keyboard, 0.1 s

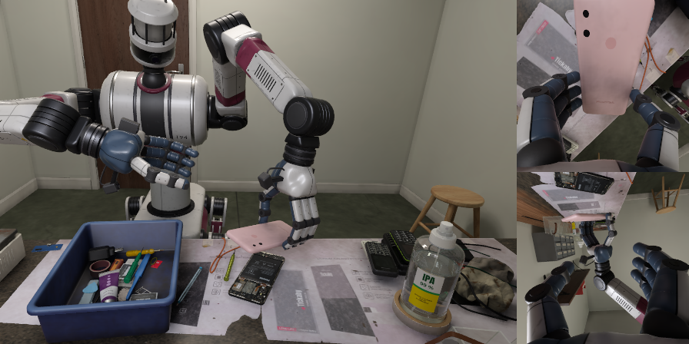R -129 218 567, 94 34 9, -10 0 100, 89, tips 0 -54 145, 23 52 147, 0 53 146, -23 52 147. L 66 332 568, -14 99 -6, -66 -5 75, 73, tips 0 51 145, 23 -41 146, 0 -40 146, -23 -40 146. Camera 431, 2 35 94, 100 -6 0

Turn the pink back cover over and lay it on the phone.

L> a1 f1 q1 x15
